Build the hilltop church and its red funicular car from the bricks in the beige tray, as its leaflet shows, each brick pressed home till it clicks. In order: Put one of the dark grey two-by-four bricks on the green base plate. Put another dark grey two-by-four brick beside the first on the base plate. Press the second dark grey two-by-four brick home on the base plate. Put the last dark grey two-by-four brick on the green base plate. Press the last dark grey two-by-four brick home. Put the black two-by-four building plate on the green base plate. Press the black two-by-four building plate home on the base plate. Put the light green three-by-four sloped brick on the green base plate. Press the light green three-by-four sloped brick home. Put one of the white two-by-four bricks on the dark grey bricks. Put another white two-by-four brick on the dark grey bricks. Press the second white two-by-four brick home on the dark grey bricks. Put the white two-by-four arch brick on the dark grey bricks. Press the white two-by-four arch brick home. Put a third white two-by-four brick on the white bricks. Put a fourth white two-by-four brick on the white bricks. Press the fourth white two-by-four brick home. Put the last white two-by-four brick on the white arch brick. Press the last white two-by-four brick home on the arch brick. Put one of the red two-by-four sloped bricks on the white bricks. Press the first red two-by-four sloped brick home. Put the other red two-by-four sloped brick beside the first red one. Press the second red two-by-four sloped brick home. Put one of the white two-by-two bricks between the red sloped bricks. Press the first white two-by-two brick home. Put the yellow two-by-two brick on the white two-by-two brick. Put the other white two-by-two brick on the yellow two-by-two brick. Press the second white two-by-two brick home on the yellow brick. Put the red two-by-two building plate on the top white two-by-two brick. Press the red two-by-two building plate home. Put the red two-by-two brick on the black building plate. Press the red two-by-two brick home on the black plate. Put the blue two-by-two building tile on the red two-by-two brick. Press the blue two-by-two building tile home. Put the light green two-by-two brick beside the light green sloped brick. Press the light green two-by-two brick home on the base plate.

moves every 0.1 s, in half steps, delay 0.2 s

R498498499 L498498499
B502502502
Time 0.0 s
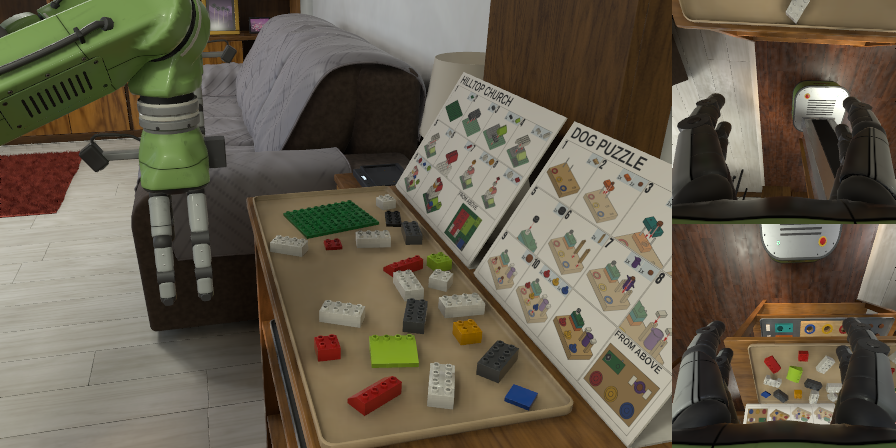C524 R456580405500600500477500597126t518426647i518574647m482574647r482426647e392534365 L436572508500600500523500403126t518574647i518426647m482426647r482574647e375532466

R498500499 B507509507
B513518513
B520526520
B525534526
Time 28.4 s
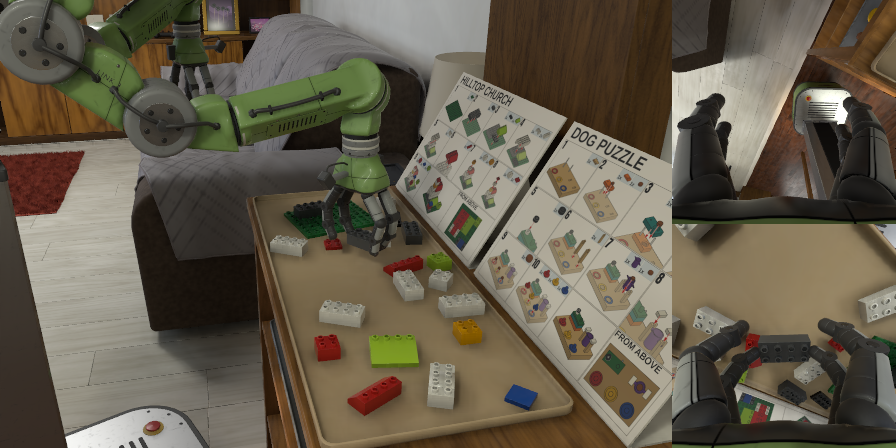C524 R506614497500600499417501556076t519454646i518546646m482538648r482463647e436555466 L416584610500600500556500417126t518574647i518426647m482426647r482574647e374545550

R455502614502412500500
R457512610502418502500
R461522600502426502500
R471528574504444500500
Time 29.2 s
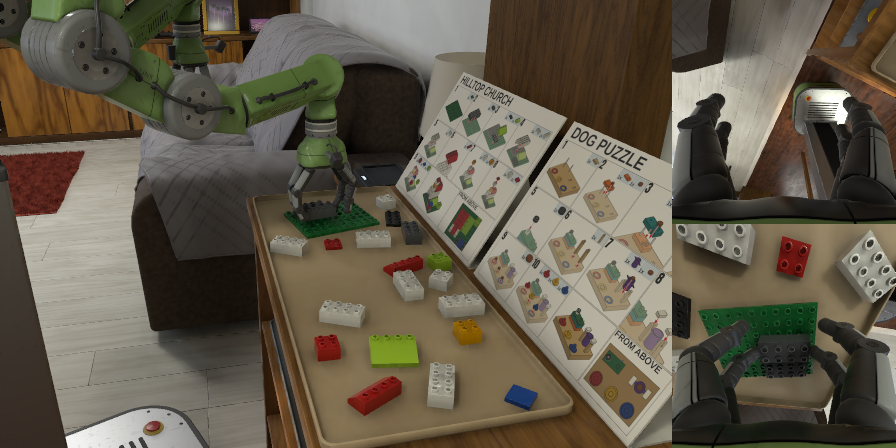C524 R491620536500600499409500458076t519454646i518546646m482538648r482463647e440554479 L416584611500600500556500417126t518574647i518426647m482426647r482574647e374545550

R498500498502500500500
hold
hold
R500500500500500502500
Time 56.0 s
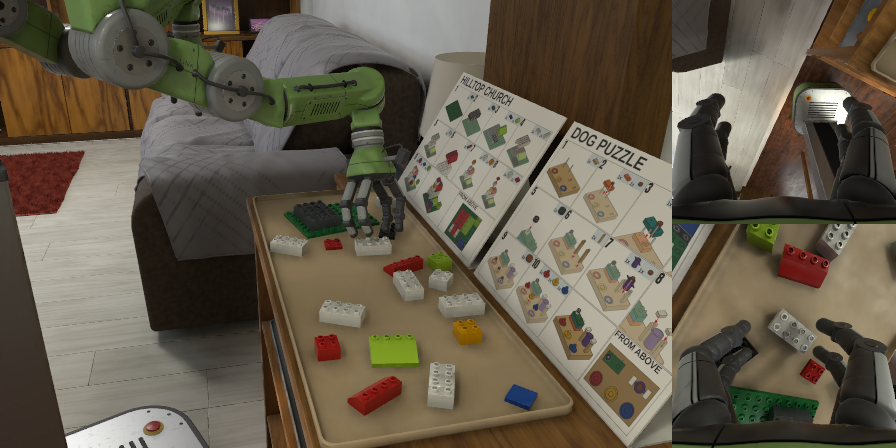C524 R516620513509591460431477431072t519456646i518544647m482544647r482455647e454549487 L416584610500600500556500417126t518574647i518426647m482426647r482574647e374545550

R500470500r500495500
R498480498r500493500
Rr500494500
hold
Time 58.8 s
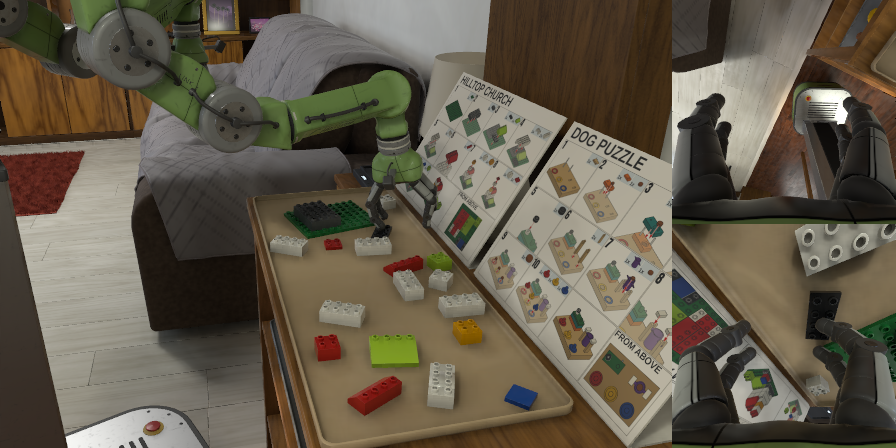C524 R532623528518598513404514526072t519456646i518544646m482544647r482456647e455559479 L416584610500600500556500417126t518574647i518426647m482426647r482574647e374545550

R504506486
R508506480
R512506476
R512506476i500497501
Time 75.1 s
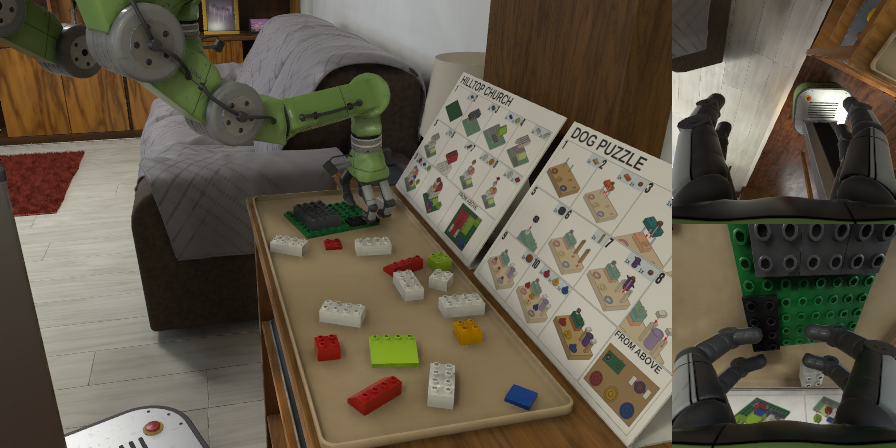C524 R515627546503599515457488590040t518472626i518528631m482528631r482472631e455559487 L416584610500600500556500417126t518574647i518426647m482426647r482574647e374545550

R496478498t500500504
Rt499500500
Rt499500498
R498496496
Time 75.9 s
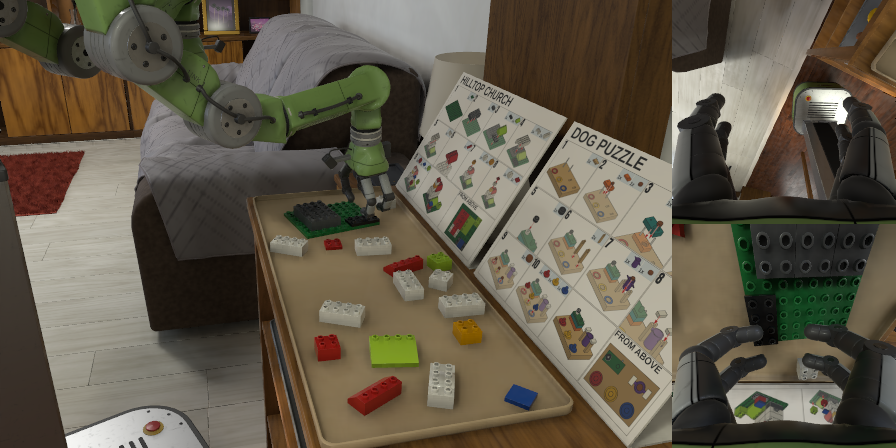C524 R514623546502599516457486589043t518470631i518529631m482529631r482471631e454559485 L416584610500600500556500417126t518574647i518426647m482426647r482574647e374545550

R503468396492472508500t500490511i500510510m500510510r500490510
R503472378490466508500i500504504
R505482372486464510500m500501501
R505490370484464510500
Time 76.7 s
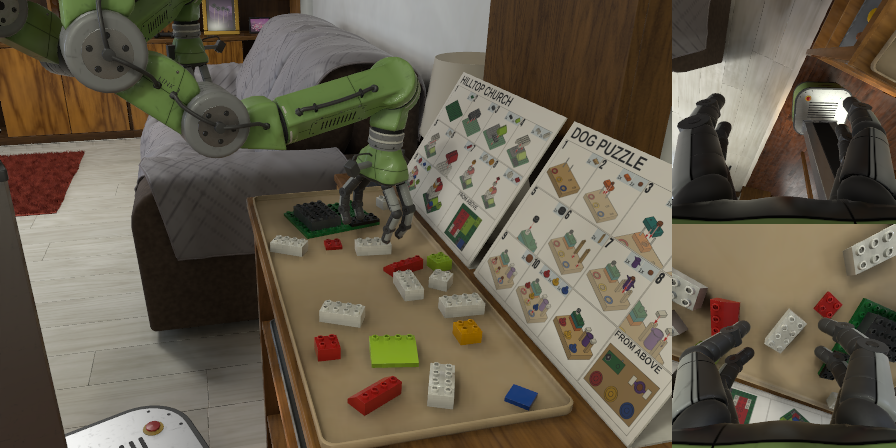C524 R515615499488599499423491563075t518455647i518546647m482546646r482454647e452557470 L416584610500600500556500417126t518574647i518426647m482426647r482574647e374545550

R503500368482462504500
R503500368482462502500
R503500368482462502500
R503500368482464500500
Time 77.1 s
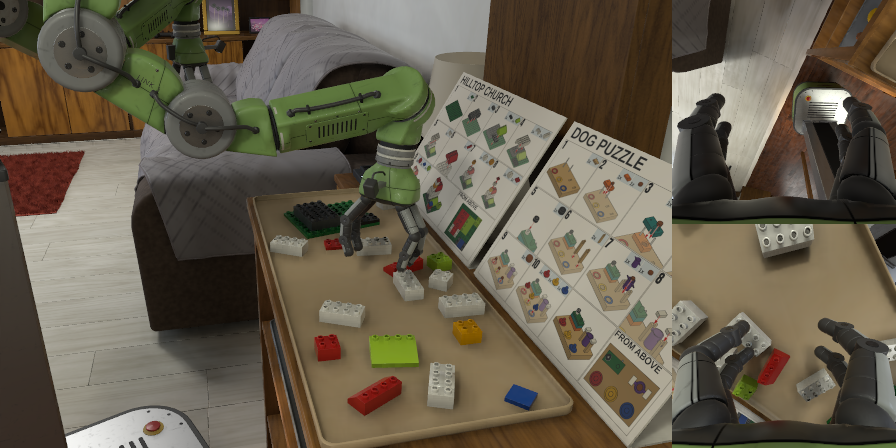C524 R516615470487598484408494540076t518454647i518546647m482546646r482454647e448556464 L416584610500600500556500417126t518574647i518426647m482426647r482574647e374545550

R503500368482464498500
R501506374482464498500
R501512388484468496500
R499514418488476496500
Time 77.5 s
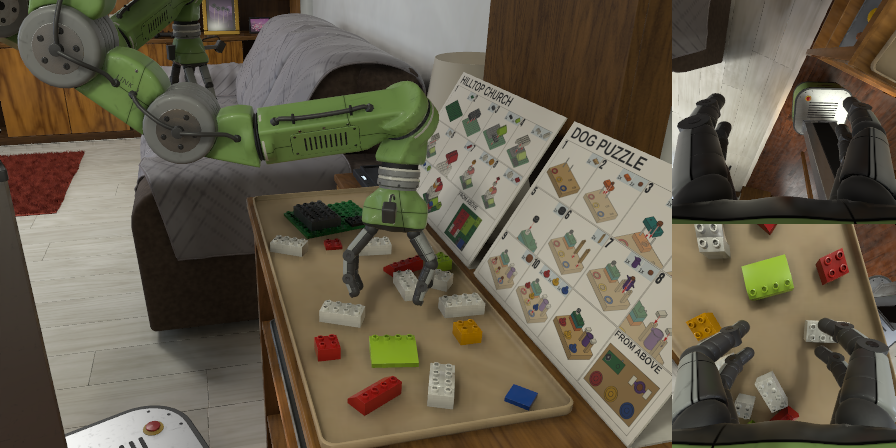C524 R517616441493595470401498514076t518454647i518546647m482546646r482454647e443557459 L416584610500600500556500417126t518574647i518426647m482426647r482574647e374545550

R499512448490484498500
R500506474
hold
hold
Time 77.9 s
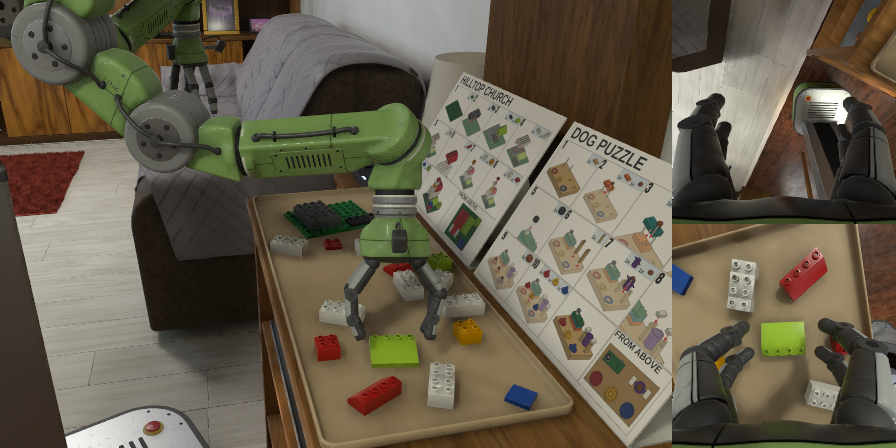C524 R517618425500593463400499498076t518454647i518546647m482546646r482454647e441558457 L416584610500600500556500417126t518574647i518426647m482426647r482574647e374545550

hold
hold
hold
hold
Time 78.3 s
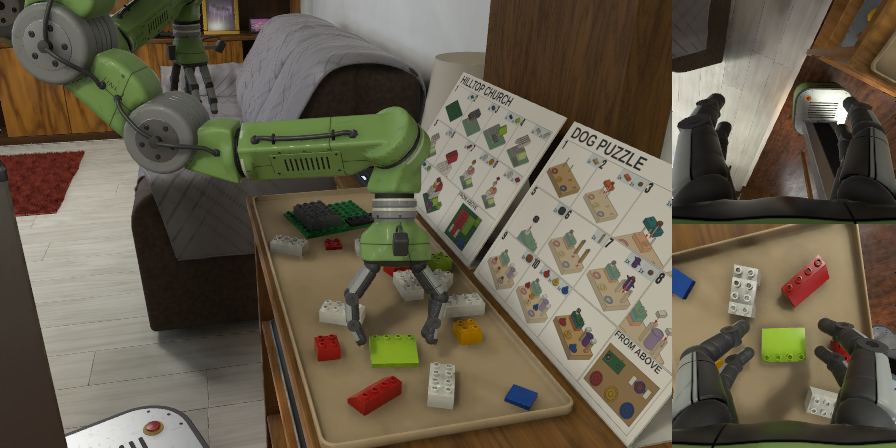C524 R517618425500593462400500498076t518454647i518546647m482546646r482454647e441558457 L416584610500600500556500417126t518574647i518426647m482426647r482574647e374545550

R498498500
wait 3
R498508500
R498518500
R500518500500498498500
R500514498
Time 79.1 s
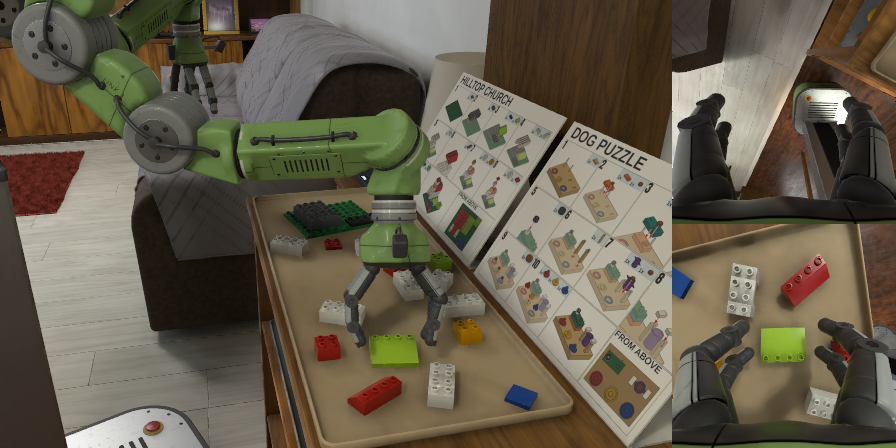C524 R517620425500593462400499498076t518454647i518546647m482546646r482454647e441559457 L416584610500600500556500417126t518574647i518426647m482426647r482574647e374545550

R498510498
R498506500
hold
hold
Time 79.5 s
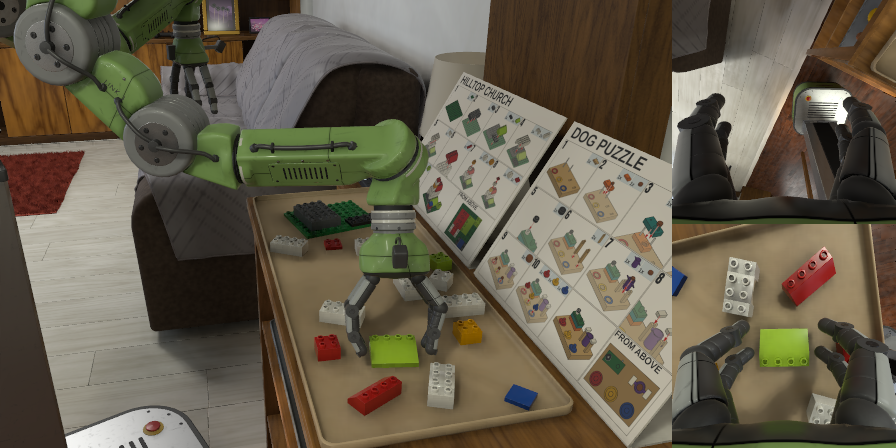C524 R518623425501593462400500497076t518454647i518546647m482546646r482454647e440560457 L416584610500600500556500417126t518574647i518426647m482426647r482574647e374545550

hold
Rm500490500r500510500
hold
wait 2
Rm500495500r500506499
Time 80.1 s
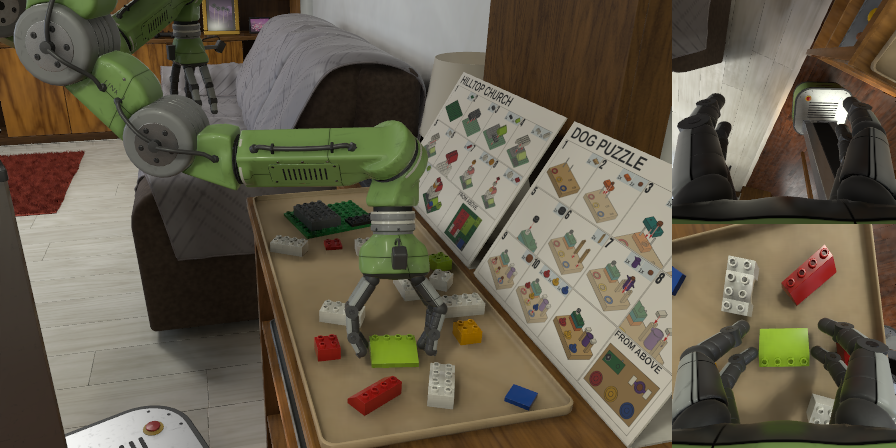C524 R517623425501593462400500497076t518454647i518546647m482538647r482461647e440560457 L416584610500600500556500417126t518574647i518426647m482426647r482574647e374545550

Rm500493500r500508499
Rm500491500r500510498
Rm500489499r500511498
Rm500488499r500513498
Rm500486498r500513498
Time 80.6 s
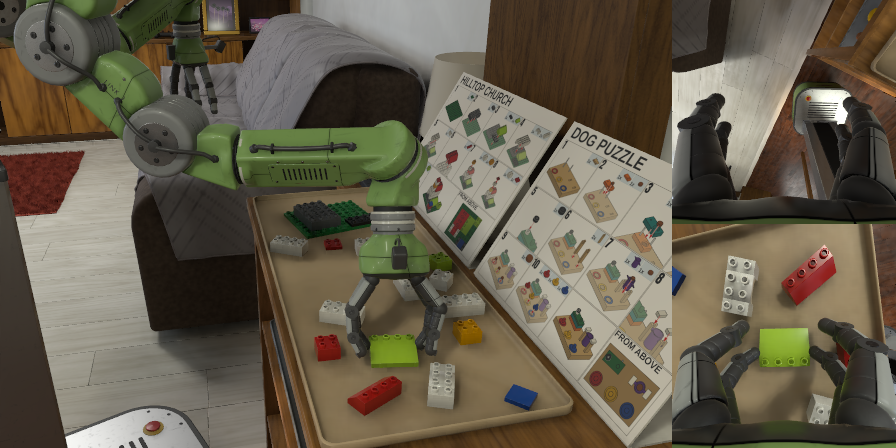C524 R517623425501593462400500497076t518454647i518546647m482538647r482463646e440560457 L416584610500600500556500417126t518574647i518426647m482426647r482574647e374545550

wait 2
R498486516500494500500
R500470538500484500500
R503452570500468500500
R499446600500456502500
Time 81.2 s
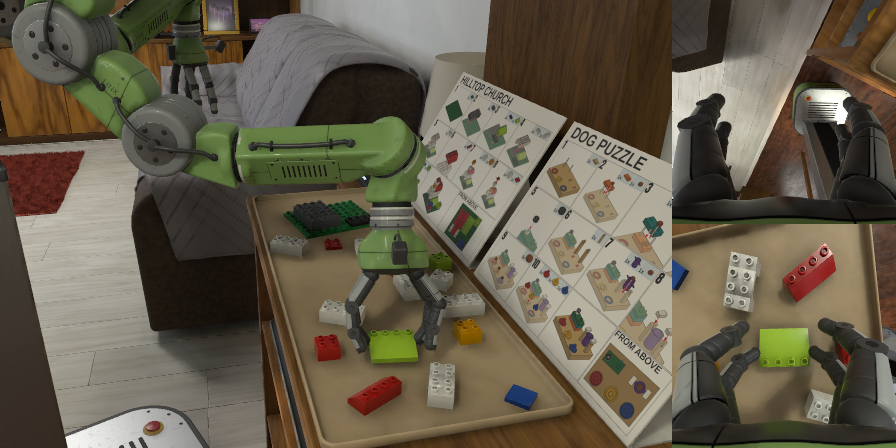C524 R518620429503593462400500492076t518454647i518546647m482538647r482463646e439559458 L416584610500600500556500417126t518574647i518426647m482426647r482574647e374545550

R497460618500448502500
R497480626502444500500
R495492630502442500500
R491498630502442502500
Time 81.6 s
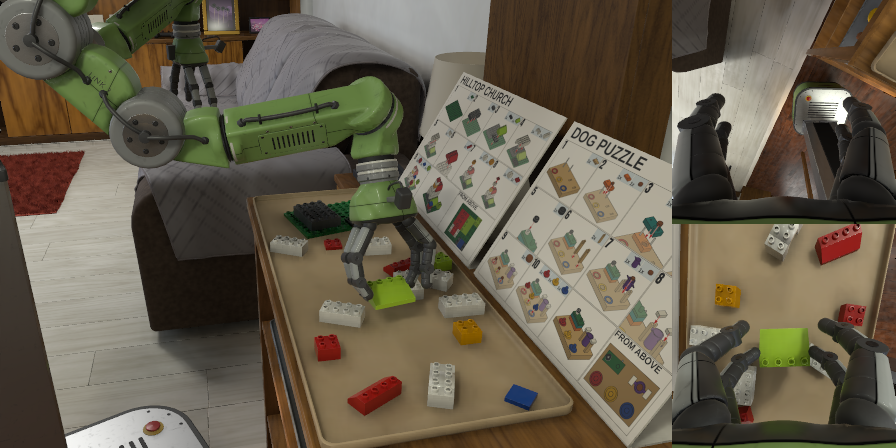C524 R518611457519592467413500451076t518454647i518546647m482538647r482463646e432558461 L416584610500600500556500417126t518574647i518426647m482426647r482574647e374545550

R489500628502442502500
R487500628502442500500
R483500628502440500500
R481500628502440502500
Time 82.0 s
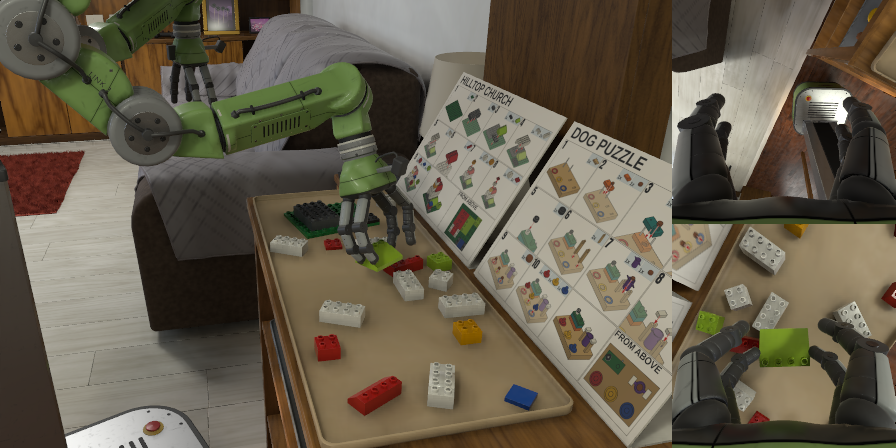C524 R517611483529592475438499422076t518454647i518546647m482538647r482463646e430558463 L416584610500600500556500417126t518574647i518426647m482426647r482574647e374545550

R479500628502440502500
R475500626502442500500
R473500626504442500500
R471498626502440502500
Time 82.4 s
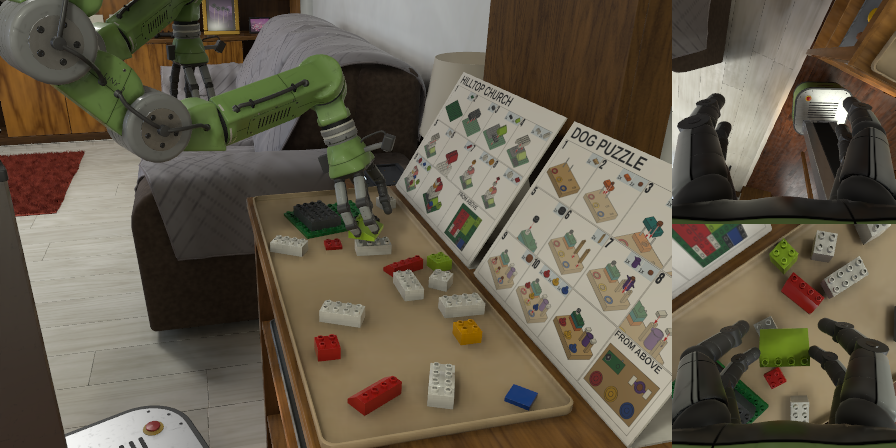C524 R513612511536593489478497403076t518454647i518546647m482538647r482463646e432558467 L416584610500600500556500417126t518574647i518426647m482426647r482574647e374545550

R467500626502440502500
R467500622502442500500
R469498608502450500500
R473502586504460502500
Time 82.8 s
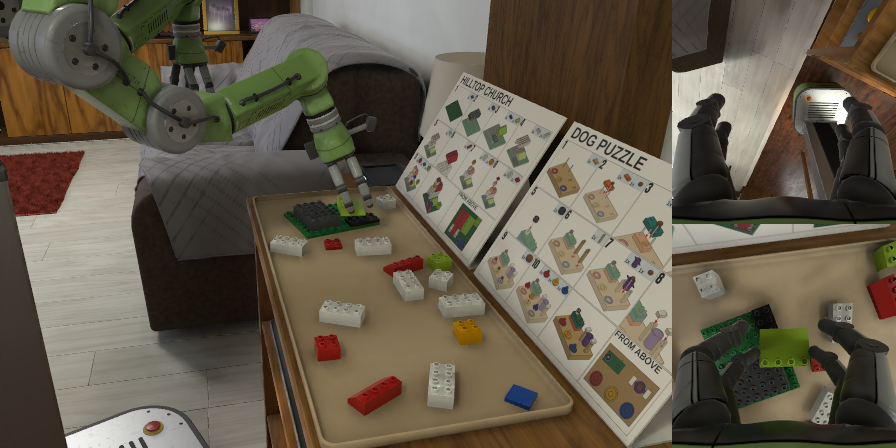C524 R506612539537593505522497402076t518454647i518546647m482538647r482463646e436557475 L416584611500600500556500417126t518574647i518426647m482426647r482574647e374545550

R483514554504472502500
R490528526502486500500
R496532508502494500500
R500528500
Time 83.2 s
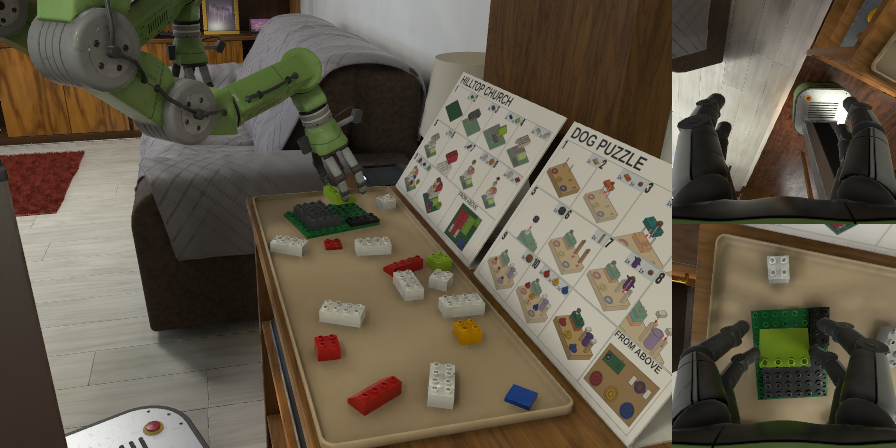C524 R502615553534593513542498409076t518454647i518546647m482538647r482463646e438557480 L416584611500600500556500417126t518574647i518426647m482426647r482574647e374545550

R500516496
R500504498
hold
hold
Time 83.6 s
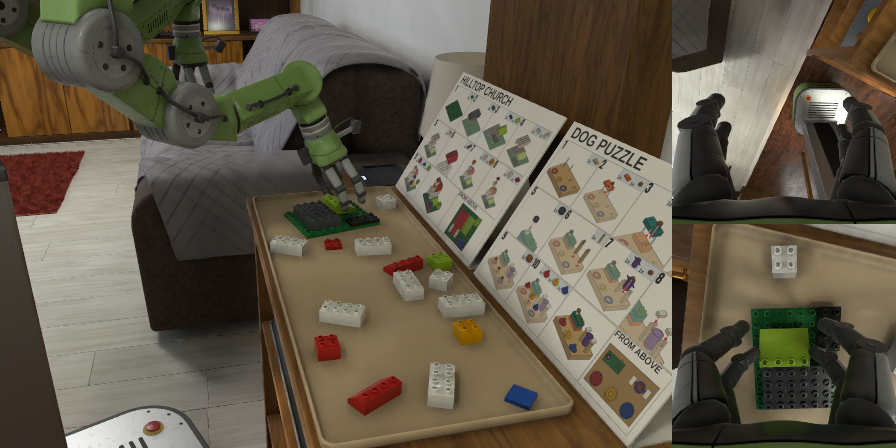C524 R502619553534593514543498410076t518454647i518546647m482538647r482463646e438558480 L416584611500600500556500417126t518574647i518426647m482426647r482574647e374545550

R496502496502500498500
R494504496502502498500
R494504496
R498502496
R498504496
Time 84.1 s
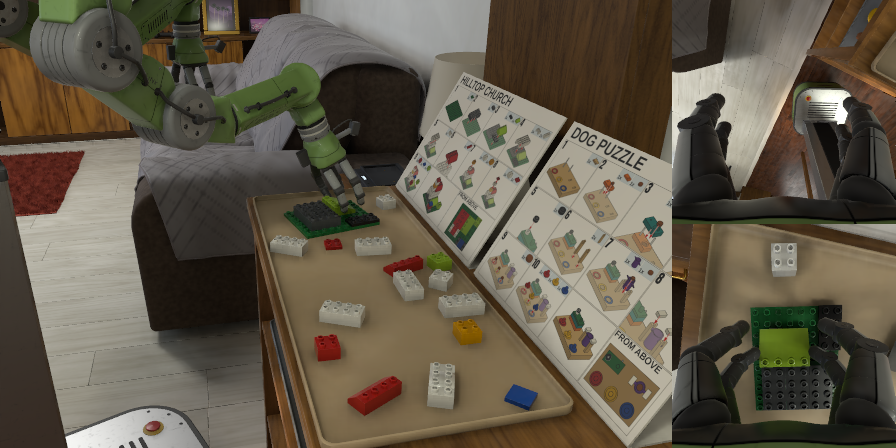C524 R502620553535593515542499409076t518454647i518546647m482538647r482463646e437558479 L416584611500600500556500417126t518574647i518426647m482426647r482574647e374545550

hold
R498502500
R498504500
hold
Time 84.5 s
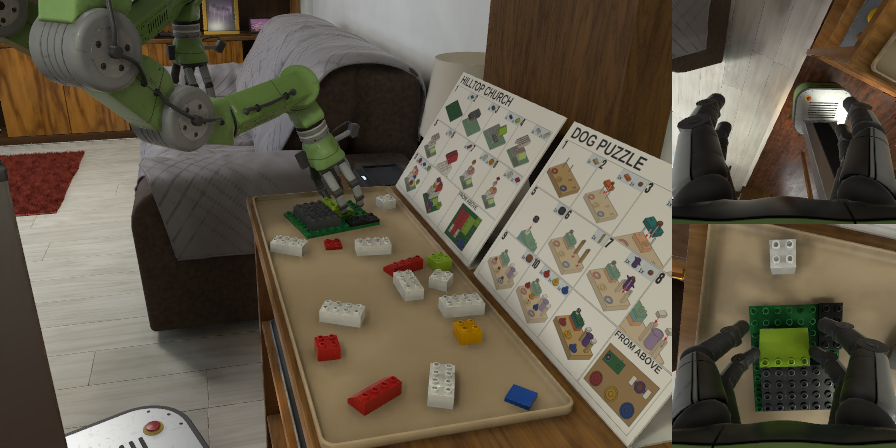C524 R502621552535593515542499409076t518454647i518546647m482538647r482463646e437559479 L416584611500600500556500417126t518574647i518426647m482426647r482574647e374545550

Rm500497499r500501501
Rm500495499r500502501
Rm500493498
Rm500505500r500491501
Rm500513500r500485500
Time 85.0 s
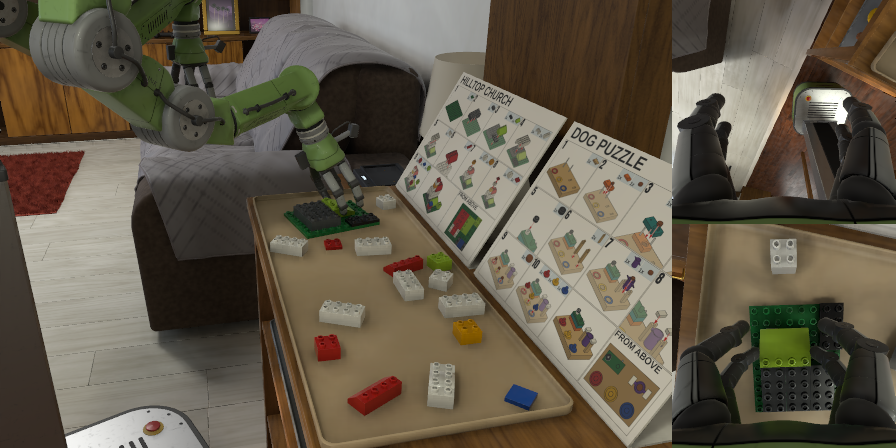C524 R502621553535593515542499409076t518454647i518546647m482539646r482462647e437559479 L416584611500600500556500417126t518574647i518426647m482426647r482574647e374545550

Rm500515499r500486499
R500498498m500509500r500494499
Rm500501500r500501499
Rm500495501r500503500
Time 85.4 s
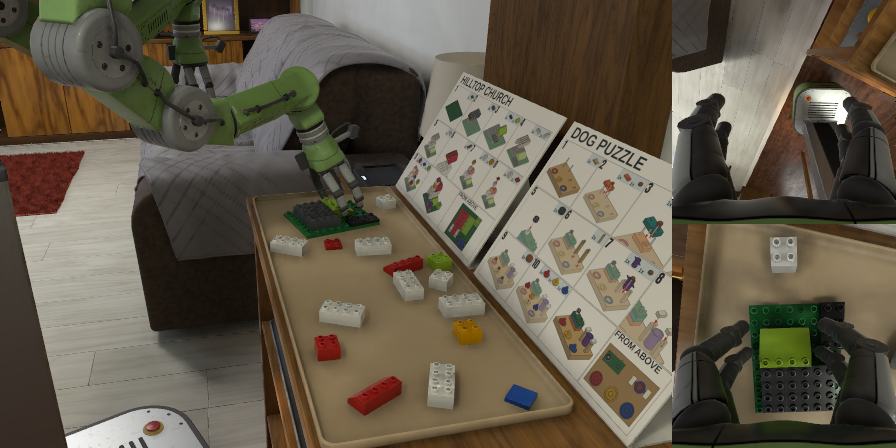C524 R501621553535593515542499409076t518454647i518546647m482551646r482449647e437559479 L416584611500600500556500417126t518574647i518426647m482426647r482574647e374545550

Rm500492501r500503500
Rm500496500
Rm500499500
Rm500502500
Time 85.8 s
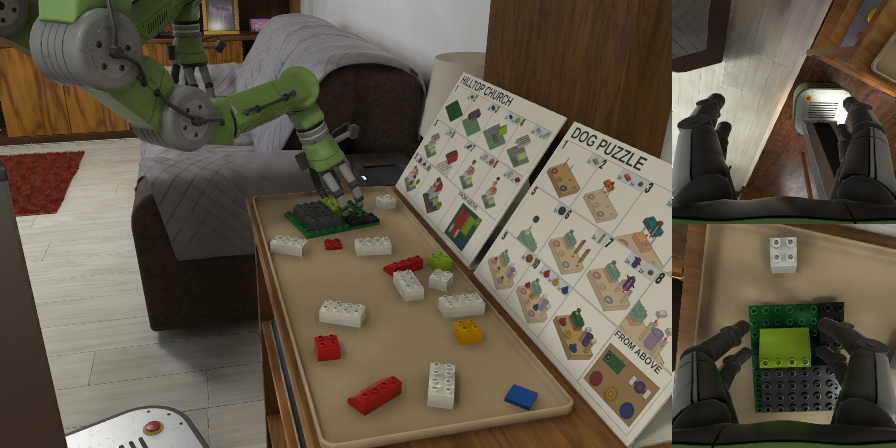C524 R502621553535593515542499409076t518454647i518546647m482546647r482451647e437559479 L416584611500600500556500417126t518574647i518426647m482426647r482574647e374545550

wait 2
R498484504498500504500
R498472512496500512500
R498466526490500522500
R496468536486500530500
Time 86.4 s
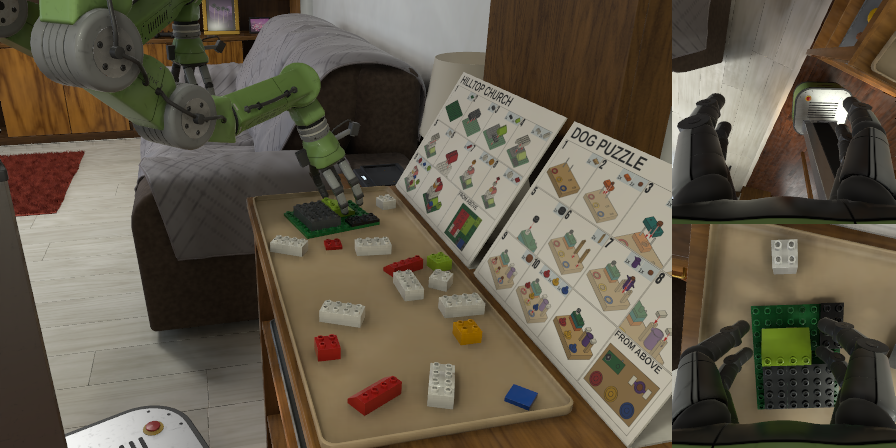C524 R501618554531594513542499409076t518454647i518546647m482547647r482452647e439557482 L416584610500600500556500417126t518574647i518426647m482426647r482574647e374545550

R496484542484500534500
R496506538486500534500
R496516528490500526500
R496520516494500516500
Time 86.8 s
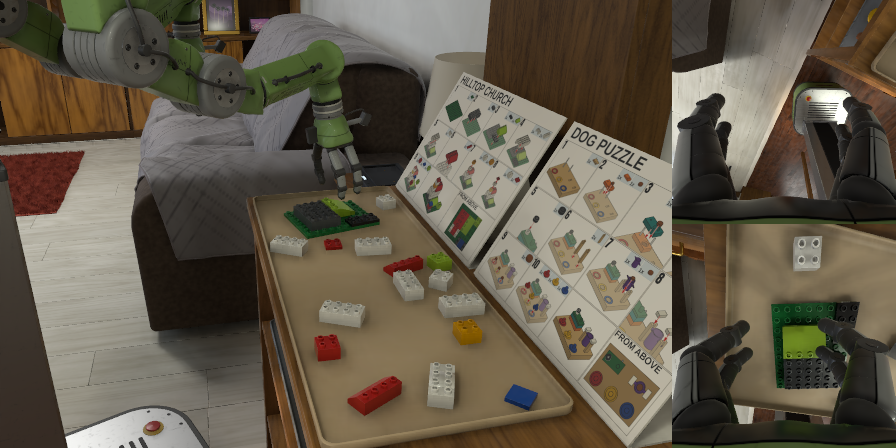C524 R500616562507600503542499409076t518454647i518546647m482547647r482452647e451547498 L416584611500600500556500417126t518574647i518426647m482426647r482574647e374545550

R496518504
R498518498
R500526500
R498540502500500500500
